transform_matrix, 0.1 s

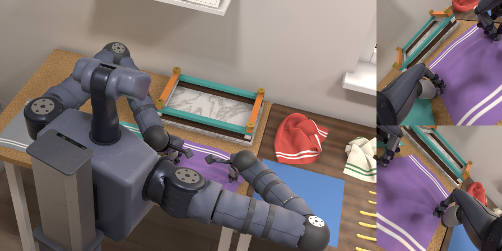R 412 -227 794, 0 0 -100, 90 43 0, 0, tips 12 50 118, 21 40 122, 5 55 122, -10 41 57, -22 40 52. L 357 -32 796, 0 0 -100, -100 -9 0, 0, tips 13 -39 125, 24 -47 125, 6 -56 126, -10 -40 66, -21 -39 60. Base. Camera -729 -630 2144, 65 33 -69, 52 -85 8
right matrix: -0.429 0.903 0.001 0.412 0.903 0.429 0.002 -0.227 0.002 0.002 -1.000 0.794; gripper: 0.000; thumb: 0.012 0.050 0.118; index: 0.021 0.040 0.122; middle: 0.005 0.055 0.122; ring: -0.010 0.041 0.057; little: -0.022 0.040 0.052
left matrix: 0.085 -0.996 0.000 0.357 -0.996 -0.085 -0.004 -0.032 0.004 0.000 -1.000 0.796; gripper: 0.000; thumb: 0.013 -0.039 0.125; index: 0.024 -0.047 0.125; middle: 0.006 -0.056 0.126; ring: -0.010 -0.040 0.066; little: -0.021 -0.039 0.060
base: 0.000 0.000 0.000

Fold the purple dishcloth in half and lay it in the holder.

right matrix: -0.429 0.903 -0.001 0.412 0.903 0.429 0.003 -0.227 0.003 0.000 -1.000 0.793; thumb: 0.019 0.071 0.106; index: 0.016 0.028 0.115; middle: 0.005 0.045 0.116; little: -0.021 0.041 0.051
left matrix: 0.087 -0.996 0.000 0.358 -0.996 -0.087 -0.003 -0.032 0.003 0.000 -1.000 0.793; thumb: 0.015 -0.041 0.124; middle: 0.006 -0.050 0.125
